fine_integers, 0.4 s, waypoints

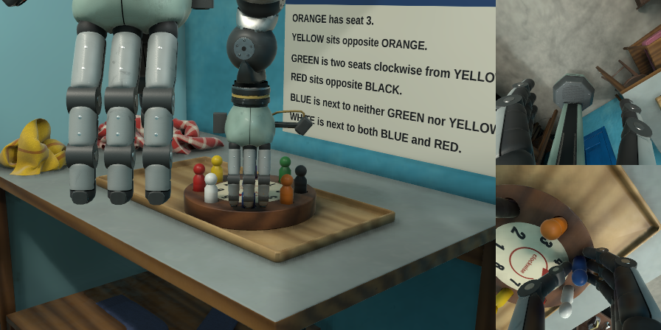R 408 -565 58, 1 0 -100, 0 100 0, 22, tips 0 -19 144, 23 16 146, 0 20 147, -23 16 146. L 484 -30 253, 0 0 -100, 0 -100 0, 126, tips 0 76 145, 23 -74 147, 0 -74 147, -23 -74 147. Camera 404 419 359, 1 -97 -25, -100 -1 1
40841,-56504,5767,49,31304,-46,2191,0,-1921,14434,2303,1567,14574,0,2040,14680,-2303,1566,14573,48443,-3038,25297,-31394,0,36,12610,0,7575,14485,2303,-7409,14653,0,-7409,14653,-2303,-7409,14653

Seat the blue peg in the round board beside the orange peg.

40799,-56461,6884,47,31306,-47,4582,0,-3237,14497,2303,3005,14673,0,3100,14671,-2303,3005,14673,48457,-3029,25299,-31400,-17,32,12610,0,7576,14485,2303,-7410,14652,0,-7410,14652,-2303,-7410,14652
